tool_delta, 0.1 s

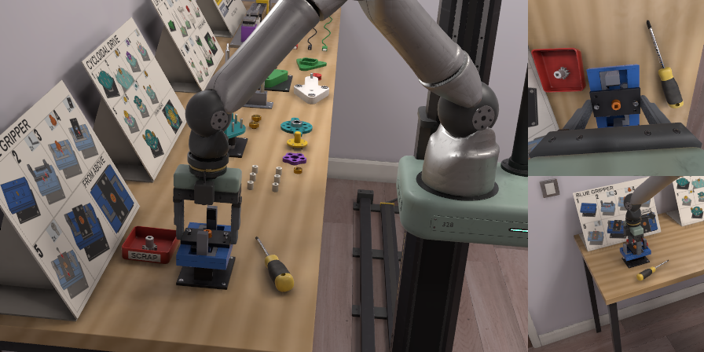R -71 687 1301, 0 100 0, 99 0 -10, 85. Camera 765, 2 40 92, 100 -4 0

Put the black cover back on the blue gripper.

R500500501500500500515
